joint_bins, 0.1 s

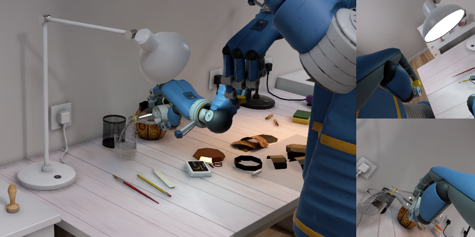R joints 96 -3 24 86 21 86 -30, 865 -137 893, 73 -25 -64, 63 -11 76, 54, tips 27 34 198, 37 114 199, 7 114 200, -22 112 193. L joints 128 1 66 114 124 94 5, 412 42 1099, 0 -1 -100, 0 -100 1, 10, tips 27 -50 197, 29 -100 199, 11 -72 101, -18 -69 90. Torso joints 327. Camera -443 1266 1528, 62 -71 -32, -74 -67 6

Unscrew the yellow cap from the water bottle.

128 128 128 128 128 128 128 64 128 128 128 128 128 128 128 128 128 128 128 128 128 128 128 128 128 128 128 0 128 128 128 128 128 128 128 128 128 128 128 128 128
